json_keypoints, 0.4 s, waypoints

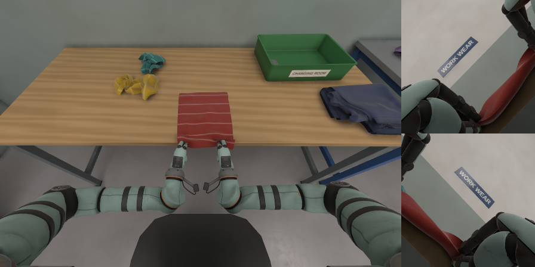R 439 -76 6, 84 4 -54, 54 2 84, 0, tips 14 31 105, 17 42 105, 5 44 106. L 437 62 3, 83 -8 -55, -55 6 -83, 0, tips 10 -34 105, 18 -44 106, 4 -39 103. Base. Head 0 48. Camera 145 0 534, 55 0 -84, 0 -100 0
{"right": {"points": [338.0, -79.9, 71.4, 433.1, -75.7, -2.4, 443.9, -75.3, 14.4], "thumb": [14.5, 31.1, 104.8], "index": [17.0, 42.0, 105.3], "middle": [4.5, 44.1, 105.7]}, "left": {"points": [337.6, 71.7, 69.5, 431.6, 62.7, -5.2, 442.6, 61.5, 11.5], "thumb": [10.4, -34.2, 104.6], "index": [18.3, -43.6, 105.9], "middle": [4.4, -39.0, 103.3]}, "base": [0.0, 0.0, 0.000], "head": [-0.001, 0.839]}

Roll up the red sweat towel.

{"right": {"points": [350.5, -82.3, 90.5, 435.8, -76.1, 5.7, 448.6, -75.4, 21.0], "thumb": [15.1, 51.7, 96.3], "index": [16.6, 28.8, 99.7], "middle": [4.4, 36.3, 101.7]}, "left": {"points": [346.6, 69.0, 89.8, 432.3, 62.9, 5.5, 445.0, 62.1, 20.9], "thumb": [15.3, -55.4, 95.8], "index": [16.1, -28.1, 98.8], "middle": [4.3, -36.3, 101.9]}, "base": [-0.1, 0.0, 0.000], "head": [-0.002, 0.839]}
